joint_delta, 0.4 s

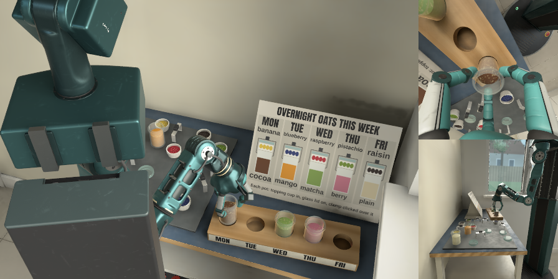R joints 46 0 121 -26 -90 -144, 272 -273 907, 0 0 -100, 0 100 0, 47, tips 0 -32 151, 27 16 152, -27 16 151. Torso joints 740. Base. Camera -588 -162 2012, 71 -5 -70, -9 -100 -2

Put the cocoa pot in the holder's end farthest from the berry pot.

R501493488500518508485t500510497i484493494m515494495 B500500500
